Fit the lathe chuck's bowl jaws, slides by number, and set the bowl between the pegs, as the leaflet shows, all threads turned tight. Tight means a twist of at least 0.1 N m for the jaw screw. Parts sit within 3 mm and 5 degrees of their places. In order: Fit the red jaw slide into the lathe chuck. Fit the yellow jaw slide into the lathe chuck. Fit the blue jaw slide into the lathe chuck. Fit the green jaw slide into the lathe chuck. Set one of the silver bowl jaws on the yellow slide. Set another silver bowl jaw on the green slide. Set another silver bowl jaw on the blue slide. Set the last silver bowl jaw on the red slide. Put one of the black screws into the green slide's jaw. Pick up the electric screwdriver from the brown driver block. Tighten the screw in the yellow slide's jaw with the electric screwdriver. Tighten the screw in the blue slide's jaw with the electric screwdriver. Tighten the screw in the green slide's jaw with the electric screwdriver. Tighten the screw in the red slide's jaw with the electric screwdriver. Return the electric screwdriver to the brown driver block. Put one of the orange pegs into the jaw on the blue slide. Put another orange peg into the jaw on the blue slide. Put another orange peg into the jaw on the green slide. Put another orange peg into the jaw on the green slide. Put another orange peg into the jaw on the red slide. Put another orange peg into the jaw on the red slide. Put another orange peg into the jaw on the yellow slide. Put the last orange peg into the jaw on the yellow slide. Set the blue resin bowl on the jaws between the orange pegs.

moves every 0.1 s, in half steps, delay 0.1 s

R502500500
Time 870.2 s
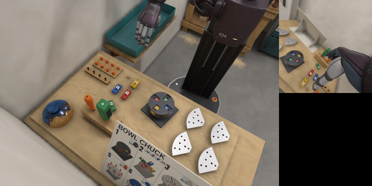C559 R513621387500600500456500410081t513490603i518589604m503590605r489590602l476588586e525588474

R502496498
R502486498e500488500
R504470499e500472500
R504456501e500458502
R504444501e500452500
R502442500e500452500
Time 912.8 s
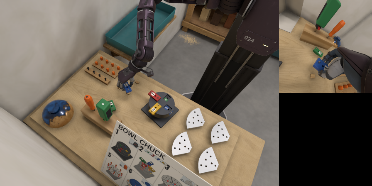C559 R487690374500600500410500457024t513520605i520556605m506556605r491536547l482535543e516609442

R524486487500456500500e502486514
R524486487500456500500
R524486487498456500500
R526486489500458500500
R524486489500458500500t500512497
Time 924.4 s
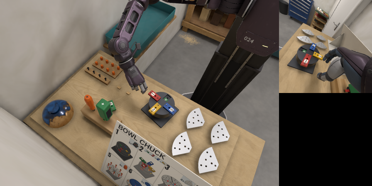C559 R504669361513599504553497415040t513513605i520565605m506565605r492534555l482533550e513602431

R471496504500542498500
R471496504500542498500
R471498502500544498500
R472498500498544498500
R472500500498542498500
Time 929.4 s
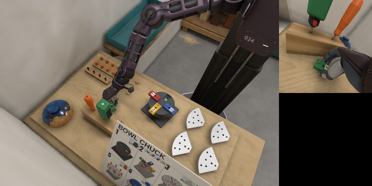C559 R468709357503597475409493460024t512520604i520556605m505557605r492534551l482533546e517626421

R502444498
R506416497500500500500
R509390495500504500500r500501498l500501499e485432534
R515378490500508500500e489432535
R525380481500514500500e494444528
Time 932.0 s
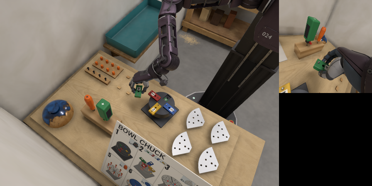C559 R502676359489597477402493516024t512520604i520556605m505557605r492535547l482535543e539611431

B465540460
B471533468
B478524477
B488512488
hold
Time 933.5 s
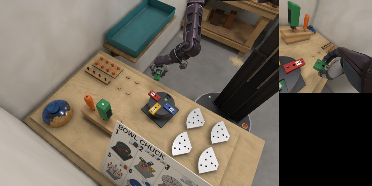C559 R524676383486597479405493531024t512520604i520556605m505557605r492535547l482535543e570611446

R511498489500508500500
R519500476500516500500
R530506457500526500500e494500441
R535510446500532500500e493492414
R540512439500536500500e495470384
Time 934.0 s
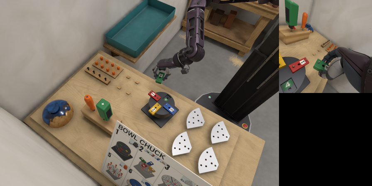C559 R528677378484597481410493542024t512520604i520556605m505557605r492535547l482535543e569612441

R540516439502538500500e505462372
R538518442502538500500e516464375
R537524448500536500500e523486384
R529526461500526500500e523504420
R519526476500516500500e516518452
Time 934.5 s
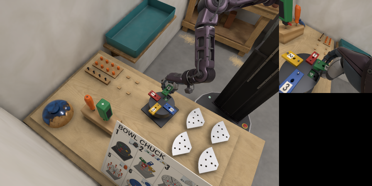C559 R536683364479597487426493567024t512520604i520556605m505557605r492535547l482535543e571605412

R507514491500508500500
R504510497
R504502499
hold
hold
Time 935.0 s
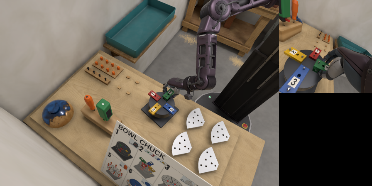C559 R538686362478597488430493571024t512520604i520556605m505557605r492535547l482535543e573608406

hold
hold
R504502501500502502500
R506510501
R506516499498502502500
R504516499
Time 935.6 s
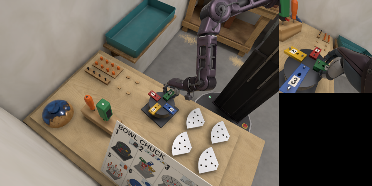C559 R538688362477597488431493572024t512520604i520556605m505557605r492535547l482535543e573609405

hold
hold
R502498500
hold
hold
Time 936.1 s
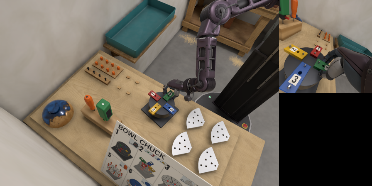C559 R538690362477597487431493572024t512520604i520556605m505557605r492535547l482535543e574611405

R504500501
R502504500t502510498i499494499m500496499r500501500
Rt501503500i500498500m500499500
R502504500t500499500i500501500m500501500r500499500
Rt500497500i500503500m500503500r500499500
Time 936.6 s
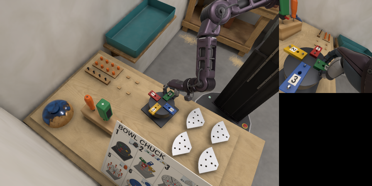C559 R538690362477596487431493572024t512520604i520557606m505557605r492536547l482535543e574611405

Rt499495500i500504500m500504500
hold
R504504499t499495500
Rt499495500
Rt499494500
hold
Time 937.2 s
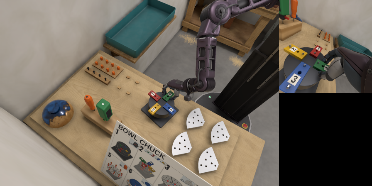C559 R538690362477596487431493572032t513518604i520561606m505562605r492535547l482535543e574611405

R504504501t499494501
Rm500501499
R504500501t498495501
R504486499
R506468497502500498500t498490500i500507499m500506500r500500501l500500501e496474497
R520452488504498497500t500482500i500519500m500518501r500499503l501497503e502448488
R542450475505494495500t501478498i500524499m500525500r500499506l500499503e508442473
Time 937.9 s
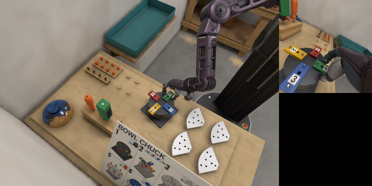C559 R538687362478597487431493572041t511510605i520563606m505564604r492535547l482535543e573609405

R570468457508488489500t501485498m500520500l500498503e518454454
R592498441512484485500l500500504e531480435
R601520435514482482500i500504499m500503500r499500502e540504425
R599536434514484484500l500500503e549518422
R597550438514484484500r500500502e552538428
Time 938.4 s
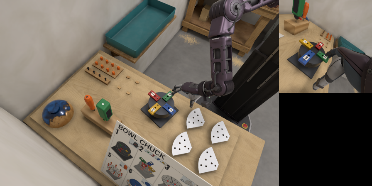C559 R554683352488599493424495564081t512490603i520587605m505590605r492534553l482533548e579601394

R586554447512486487500e553544436
R563552462508490489500
R539542477505494495500
R520526488
R509512495500498498500
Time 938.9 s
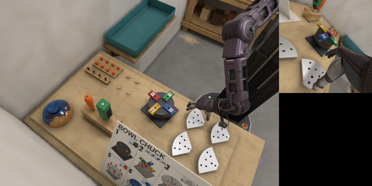C559 R572695340498600501417498556081t512490603i520589604m505590605r492534555l482533550e589610380

hold
R502500502500500500500
hold
hold
hold
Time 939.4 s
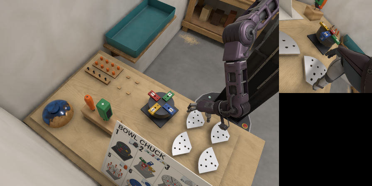C559 R572696340499600501417498556081t512490603i520589604m505590605r492534555l482533550e590612379

hold
R504514501
R504530501
R504544503
R502544502
R502538500
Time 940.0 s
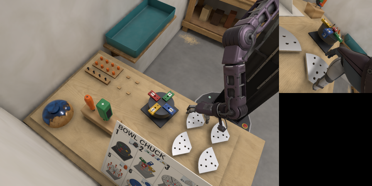C559 R573702340499600501417498556081t512490603i520589604m505590605r492534555l482533550e592616379

R504528501t500509501i499493501m500495500
R504514501t500510501i499491501
R502506500t500505501i500492501m500495500
Rt500503501i500497501m500499500
Rt501512502i500493502m500495501r500500499l501500499
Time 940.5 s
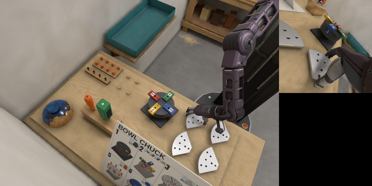C559 R573707340499600501417498556078t512495604i520585604m505586605r492534555l482533550e594621379

Rt501524502i499489502m500492501r500500498l501500498
Rt502530500i499485501m500488500r500500497
Rt501528500i499485502l501500498
Rr500500498l500500498
Rr500500498l500500498
Ri499484502r500500498l500500498
hold
R502490500t502526500r500500498l500501498
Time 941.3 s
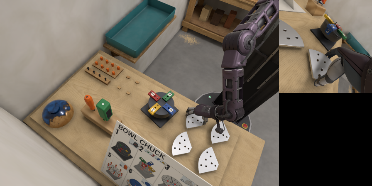C559 R573707340499600501417498556076t512496604i520585605m505585605r492534551l482533546e594621379

R502474500
R494444501500496500500e477448505
R486416502500488500500r500501499l500501499e466424514
R471402504500476500500e458408527
R459410505500466500500
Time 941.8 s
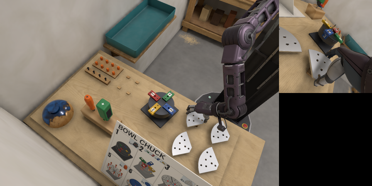C559 R572701340499600501416498554076t513496604i520585605m505585605r492534549l482534544e590613380

R451428506500462500500r499501499l500501499
R447444503500458500500
R447458503500458500500
R447468503500458502500
R447474505500460502500e471484549
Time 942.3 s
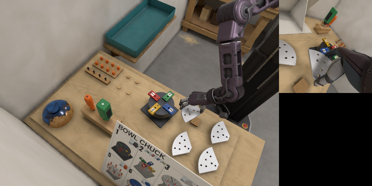C559 R559682341499600500403499524076t513496604i520585605m505585605r491535547l482535543e581598390

R447480505500460500500e471496551
R447484505500458500500e471506555
R447488505500458500500e473514555
R449490503498458502500e474520557
R447494503498460500500
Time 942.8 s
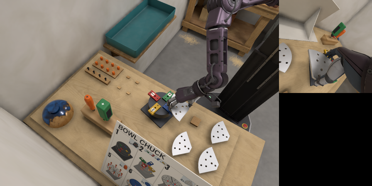C559 R546678342499600500401499490076t513496604i520585605m505585605r491535547l482535543e575597402

R447496503500458500500e482526546
R447500505500458500500e487526539
R449504505500458502500
R449506505500460502500
R449510503500460500500
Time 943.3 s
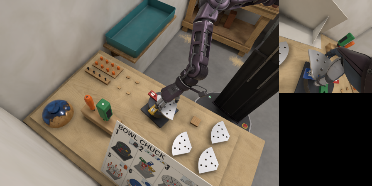C559 R534678343499600500409499459076t513496604i520585605m505585605r491535547l482535543e571602412

R451514504500460500500
R457516502498466502500
R469518502498476502500
R484516502500484502500
R494508501
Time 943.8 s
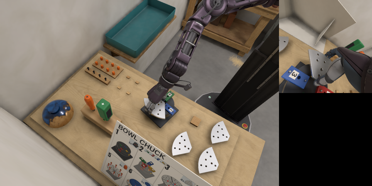C559 R522681344499600499425499434076t513496604i520585605m505585605r491535547l482535543e571609412

R500502500
hold
hold
hold
hold
hold
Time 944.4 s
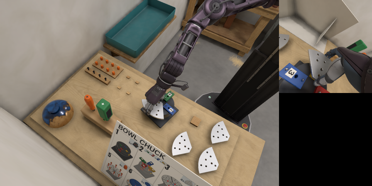C559 R520684345499600499429498430076t513496604i520585605m505585605r491535547l482535543e572611412

R500500498
R496504497498502498500
R498510498
R500512498500502500500
R502510498
hold
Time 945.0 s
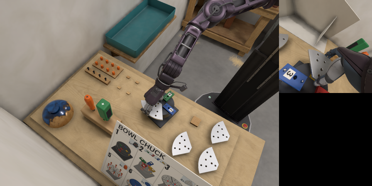C559 R519685344500600498428499430076t513496604i520585605m505585605r491535547l482535543e572614410

hold
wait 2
R504502501
R504506501t500519501i498488502m500491501
R504506501t500506501i499496501m500497500
Rt500499500i500501500m500501500
